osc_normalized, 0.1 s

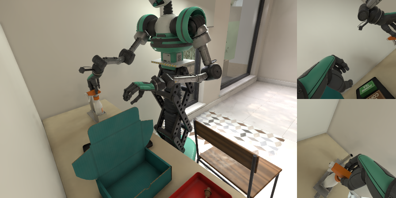R 553 -120 214, 1 0 -100, 15 -99 0, 22, tips 15 27 125, 21 64 125, 4 63 125, -13 63 122, -28 59 109. L 495 210 241, 68 -19 -71, -68 20 -71, 30, tips 15 -24 125, 21 -69 125, 4 -69 125, -13 -69 121, -27 -71 109. Base. Camera 847 852 571, -54 -73 -42, -78 62 -7

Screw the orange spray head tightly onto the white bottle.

[0.001, -0.005, 0.038, 0.003, -0.002, 0.046, 0.50, 0.006, -0.008, 0.002, 0.000, 0.000, 0.000, 0.000, 0.000, 0.000, 0.000, 0.000, 0.000, 0.000, 0.007, 0.000, 0.000, 0.000, 0.000, 0.000, 0.000, 0.000, 0.37, 0.000, 0.000, 0.000, 0.000, 0.000, 0.000, 0.000, 0.000, 0.000, 0.000, 0.000, 0.000, 0.000, 0.000, 0.000, 0.000, 0.000, 0.000]
